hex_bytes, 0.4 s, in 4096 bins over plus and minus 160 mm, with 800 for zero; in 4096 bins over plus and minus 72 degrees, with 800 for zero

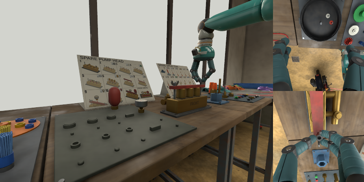R 312 -1 568, -3 100 3, -57 -4 82, 8, tips 0 -13 145, 12 12 147, -12 11 146. L -576 -60 -107, 0 100 0, 82 0 57, 126, tips 0 75 145, 12 -74 147, -12 -74 147. Base. Head -34 6. Camera 132, 0 10 99, 100 0 0

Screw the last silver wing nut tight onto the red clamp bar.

7FE7FC845800800800FFF8007D281780082F80D80081A816800800800800800800000800800800800800800800800800800800800800800
